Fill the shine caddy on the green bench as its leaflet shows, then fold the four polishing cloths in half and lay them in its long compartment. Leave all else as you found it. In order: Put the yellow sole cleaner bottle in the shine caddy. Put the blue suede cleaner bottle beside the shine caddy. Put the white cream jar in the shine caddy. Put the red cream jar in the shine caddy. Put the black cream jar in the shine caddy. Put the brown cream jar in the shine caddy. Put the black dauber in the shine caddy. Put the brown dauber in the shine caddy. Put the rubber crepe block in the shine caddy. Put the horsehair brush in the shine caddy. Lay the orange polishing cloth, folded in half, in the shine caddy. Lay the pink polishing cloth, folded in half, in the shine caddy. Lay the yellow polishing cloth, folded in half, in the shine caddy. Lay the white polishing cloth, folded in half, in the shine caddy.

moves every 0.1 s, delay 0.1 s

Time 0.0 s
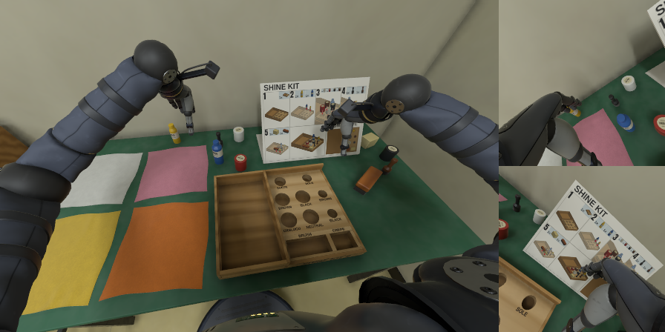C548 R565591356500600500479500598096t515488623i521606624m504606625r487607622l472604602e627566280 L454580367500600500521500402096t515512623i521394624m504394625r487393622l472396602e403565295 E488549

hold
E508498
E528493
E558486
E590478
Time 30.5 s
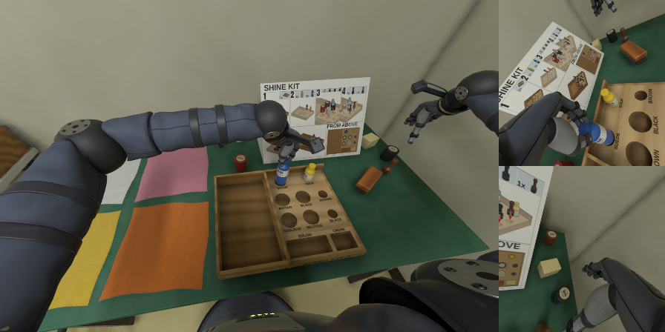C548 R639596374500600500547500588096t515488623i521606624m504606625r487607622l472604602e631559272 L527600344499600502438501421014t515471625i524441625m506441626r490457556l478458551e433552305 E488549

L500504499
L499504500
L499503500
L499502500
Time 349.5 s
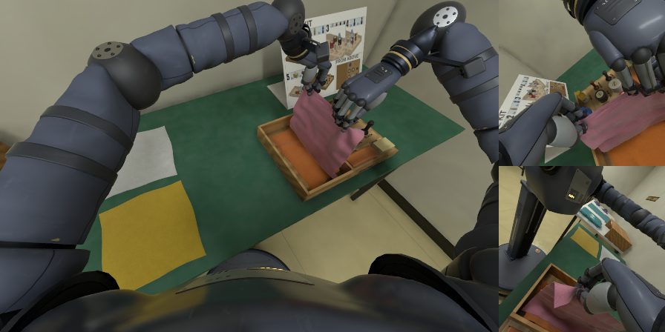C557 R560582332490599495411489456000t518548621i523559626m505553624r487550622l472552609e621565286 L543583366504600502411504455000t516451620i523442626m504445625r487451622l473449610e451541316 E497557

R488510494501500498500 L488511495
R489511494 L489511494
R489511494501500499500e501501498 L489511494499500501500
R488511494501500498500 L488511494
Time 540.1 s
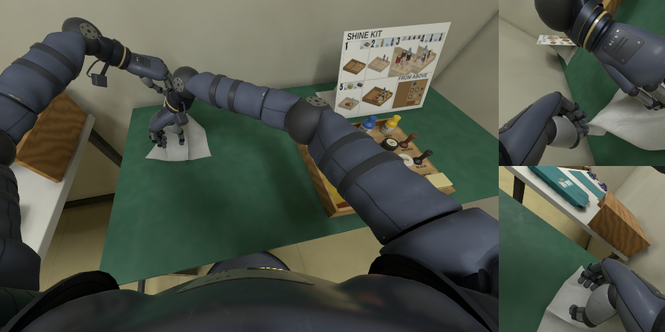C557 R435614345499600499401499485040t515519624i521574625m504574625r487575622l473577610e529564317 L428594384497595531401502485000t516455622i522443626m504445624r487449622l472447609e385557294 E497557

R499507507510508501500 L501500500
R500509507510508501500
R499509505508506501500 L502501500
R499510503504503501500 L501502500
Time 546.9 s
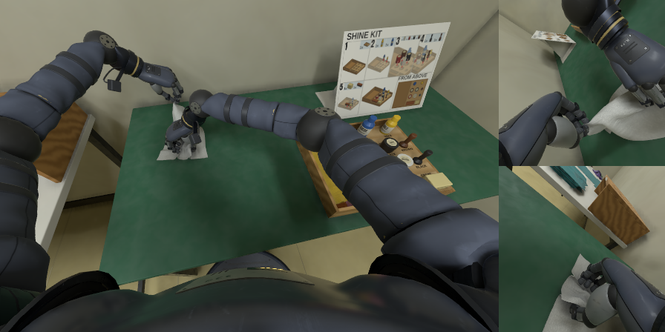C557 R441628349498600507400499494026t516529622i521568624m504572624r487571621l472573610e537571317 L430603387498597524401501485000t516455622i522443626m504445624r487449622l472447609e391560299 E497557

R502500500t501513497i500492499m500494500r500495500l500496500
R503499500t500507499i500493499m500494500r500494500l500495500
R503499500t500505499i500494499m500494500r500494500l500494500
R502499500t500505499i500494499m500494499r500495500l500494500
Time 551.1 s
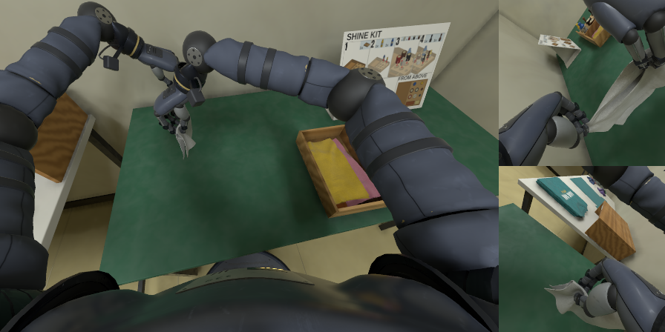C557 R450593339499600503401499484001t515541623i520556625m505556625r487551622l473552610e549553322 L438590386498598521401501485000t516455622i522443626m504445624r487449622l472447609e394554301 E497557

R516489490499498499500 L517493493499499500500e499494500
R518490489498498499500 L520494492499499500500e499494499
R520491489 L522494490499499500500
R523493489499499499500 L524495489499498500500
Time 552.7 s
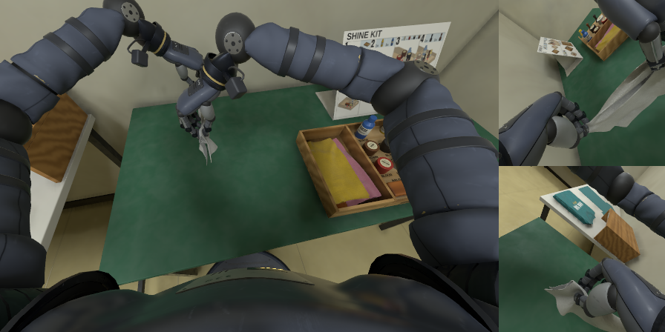C557 R469585329501600500402500480001t516541623i520556625m505556625r487551622l473552610e568550321 L458585377497598517402500480000t516455622i522443626m504445624r487449622l472447609e394551301 E497557

hold
hold
hold
hold
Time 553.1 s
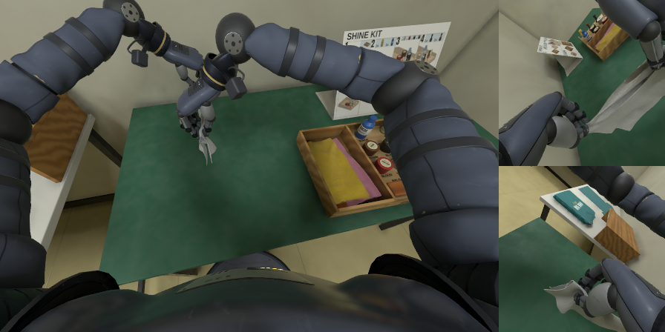C557 R469585329501600500402500480001t516541623i520556625m505556625r487551622l473552610e568550321 L458585377497598517402500480000t516455622i522443626m504445624r487449622l472447609e394551301 E497557

hold
hold
hold
hold
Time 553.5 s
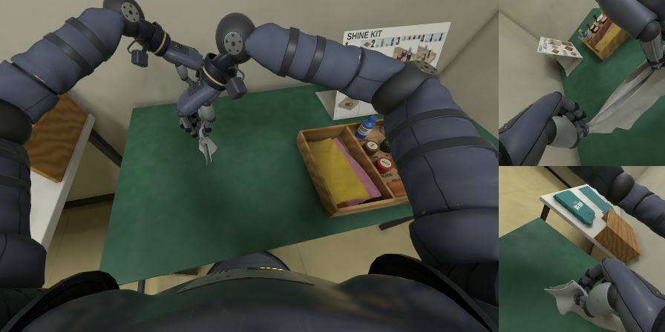C557 R469585329501600500402500480001t516541623i520556625m505556625r487551622l473552610e568550321 L458585377497598517402500480000t516455622i522443626m504445624r487449622l472447609e394551301 E497557

hold
hold
hold
B500500496
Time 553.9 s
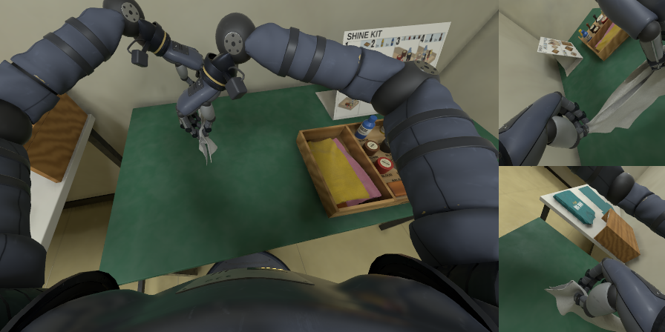C557 R469585329501600500402500480001t516541623i520556625m505556625r487551622l473552610e568550321 L458585377497598517402500480000t516455622i522443626m504445624r487449622l472447609e394551301 E497557

B500500483
B500500465
R503500501 L503500500 B500500449
B500500441
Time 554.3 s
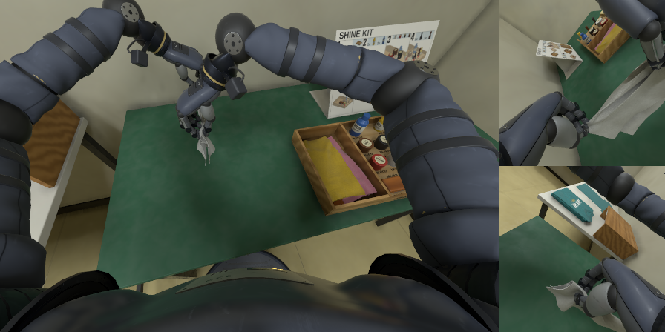C557 R469585329501600500402501480001t515541623i520556625m505556625r487551622l473552610e571550319 L458585377497598517402500480000t516455622i522443626m504445624r487449622l472447609e397551304 E497557

L503500500 B500500441
R500499499 B500500449
B500500464
B500500483
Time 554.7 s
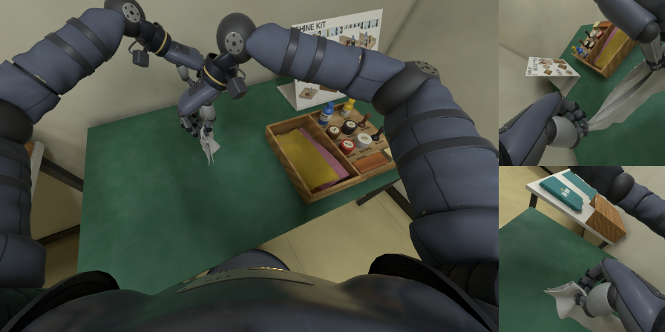C557 R469585329500600499402500480001t515541623i520556625m505556625r487551622l473552610e569550320 L459585377496598517402500480000t516455622i522443626m504445624r487449622l472447609e395551303 E497557

R498500499 L497499500
R497500499 L496500499
L498500499
hold
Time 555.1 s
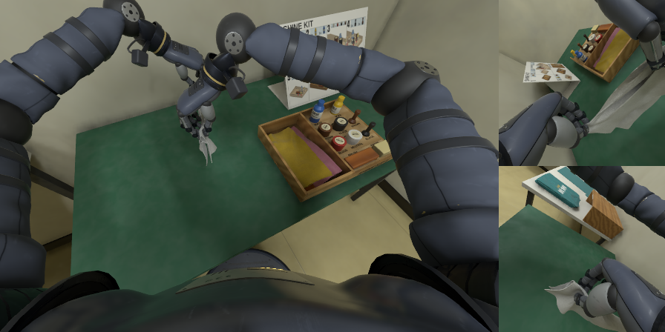C557 R469585329501600499402500480001t515541623i520556625m505556625r487551622l473552610e568550321 L458585377496598517402500480000t516455622i522443626m504445624r487449622l472447609e394551301 E497557

hold
hold
hold
hold
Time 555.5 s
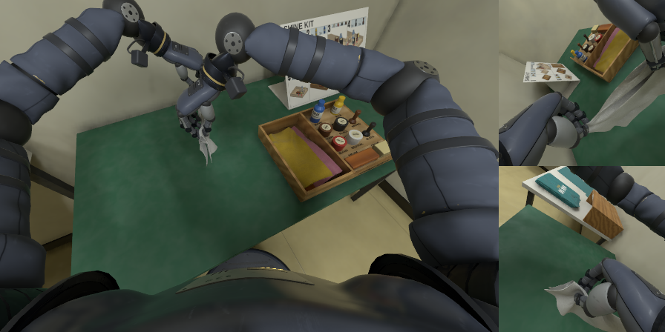C557 R469585329501600499402500480001t515541623i520556625m505556625r487551622l473552610e568550321 L458585377497598517402500480000t516455622i522443626m504445624r487449622l472447609e394551301 E497557

hold
L500500500
hold
R501500499 L500500499
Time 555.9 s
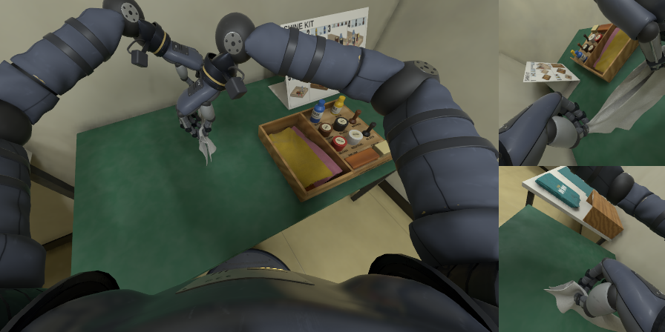C557 R469585329501600500402500480001t515541623i520556625m505556625r487551622l473552610e568550321 L458585377497598517402500480000t516455622i522443626m504445624r487449622l472447609e394551301 E497557

R510500494501497500500 L506497492501497500500
R522500486503494501500 L514494484503494501500
R529499482504493502500 L519492479504493501500
R530499483503492502500 L521492479503493501500
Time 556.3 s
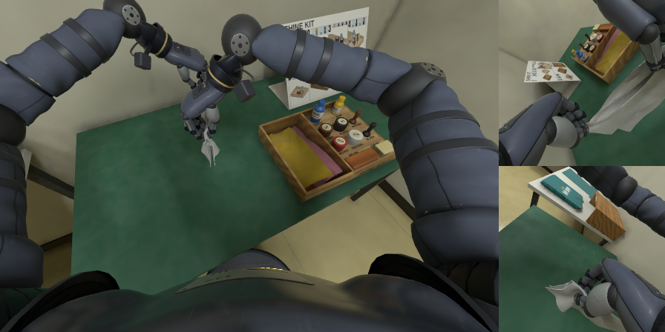C557 R473585326500600502403501476001t515541623i520556625m505556625r487551622l473552610e573550320 L461584373495598519403500476000t516455622i522443626m504445624r487449622l472447609e392550299 E497557

R529500485503492501500 L521492482503492501500
R529501486503493501500 L521494484503493501500
R528500487503494501500e527501489 L521494485503494501500
R528500488503495501500e526500488 L522493485503495501500
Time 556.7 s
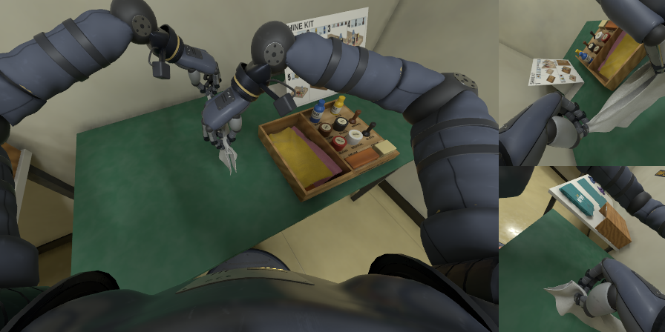C557 R487585319497600507406500465001t515541623i520556625m505556625r487551622l473552610e588553315 L471581365491597523406500465000t516455622i522443626m504445624r487449622l472447609e391546299 E497557

R528500490503495501500e526502487 L522494487503495501500
R528500491502496501500i500488495e526502485 L521495489503496501500e508489505
R527500493502497501500 L521496490503498501500
R526500494503498501500 L521496491503499502500
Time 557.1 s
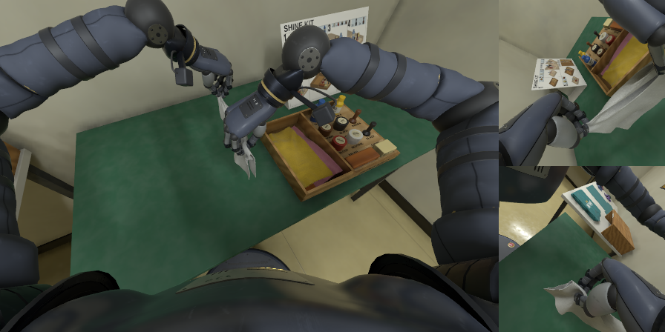C557 R499585315494599512409499459001t516541623i520556625m505556625r487551622l473552610e600554308 L480578359488596527409500459000t516455622i522443626m504445624r487449622l472447609e394542301 E497557

R526501495503499501500 L522497492503499502500
R526501497502500501500 L523496494503499501500
R527501498503500501500 L525497496503500501500
R528501499503500501500 L527497497503500502500
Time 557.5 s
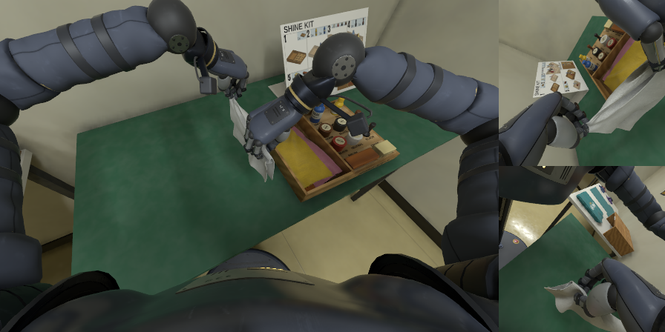C557 R510585313492598516409500458001t516541623i521556625m505556625r487551622l473552610e611555300 L489577357485594531410500457000t516455622i522443626m504445624r487449622l472447609e401540305 E497557

R528502499503500501500 L528497498503500502500
R527503500503500501500 L529497500503500501500
R526503502503500501500 L528498501503500501500e525494510
R525503503502500501500 L526498503503500501500e526493509
